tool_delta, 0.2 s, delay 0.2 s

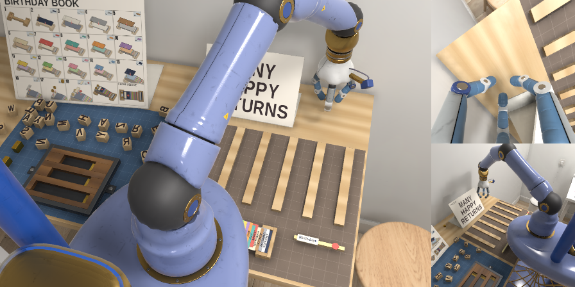R 243 833 791, 0 100 0, -98 0 -22, 30, tips 0 -23 146, 20 11 147, -20 11 146. Base. Camera 896, -6 78 62, 100 7 0

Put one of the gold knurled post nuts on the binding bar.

R501500499500500500501t500500500i500500500m500500500 B512502500
